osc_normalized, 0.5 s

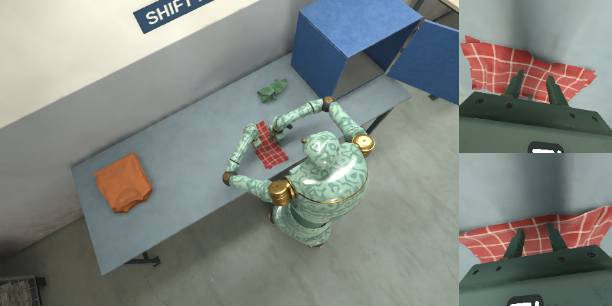R 466 25 19, 0 16 -99, -100 -2 0, 46. L 485 146 64, 0 -16 -99, 100 2 -1, 46. Base. Camera -107 479 1547, 39 -9 -92, -47 -87 -11

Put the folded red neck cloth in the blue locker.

[-0.002, -0.001, -0.018, 0.000, 0.007, -0.006, 0.17, 0.000, 0.000, 0.000, 0.000, 0.000, 0.000, 0.16, 0.000, 0.000, 0.000]
